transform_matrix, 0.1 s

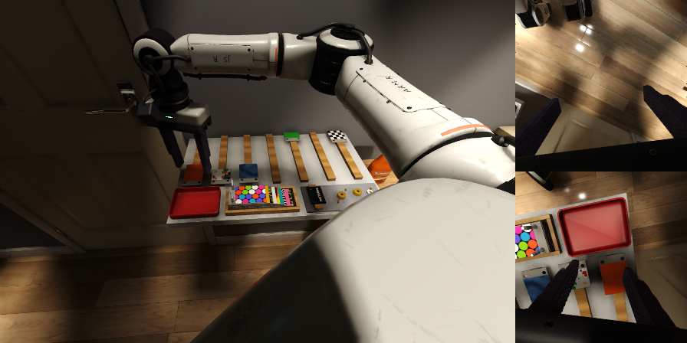R 529 -171 93, 0 0 -100, 83 56 0, 68. L 405 245 254, 0 0 -100, 0 100 0, 128. Base. Head -40 46. Camera 131 -52 459, 53 -45 -72, -65 -76 0
right matrix: -0.560 0.828 -0.005 0.529 0.828 0.560 0.001 -0.171 0.004 -0.003 -1.000 0.093; gripper: 0.068
left matrix: -1.000 -0.001 0.001 0.405 -0.001 1.000 0.001 0.245 -0.001 0.001 -1.000 0.254; gripper: 0.128
base: 0.000 0.000 0.000
head: -0.706 0.801

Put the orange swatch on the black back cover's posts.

right matrix: -0.738 0.675 0.001 0.547 0.675 0.738 0.000 -0.165 -0.001 0.001 -1.000 0.067
left matrix: -1.000 -0.001 0.000 0.405 -0.001 1.000 0.000 0.245 0.000 0.000 -1.000 0.254
